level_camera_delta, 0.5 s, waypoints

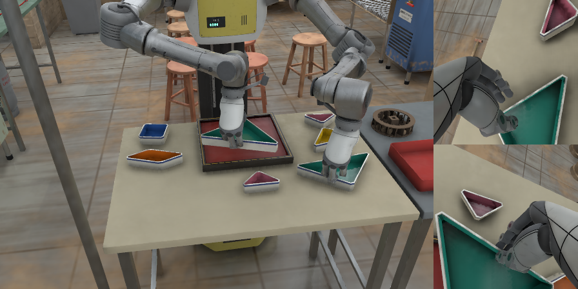R 40 640 954, 8 93 37, -22 37 -90, 0, tips 17 41 134, 25 57 136, 8 57 135, -11 47 60. L 308 673 853, 25 88 40, 47 -47 75, 32, tips 15 -26 134, 26 -74 135, 6 -75 135, -11 -43 71. Base. Camera 746, -2 56 83, 100 4 0

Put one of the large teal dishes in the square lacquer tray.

R530507511500460500500t502522491i498490496m498490495r500499500 L500500500500500500501t500500500i500500500m500500500r500500500 B500500500
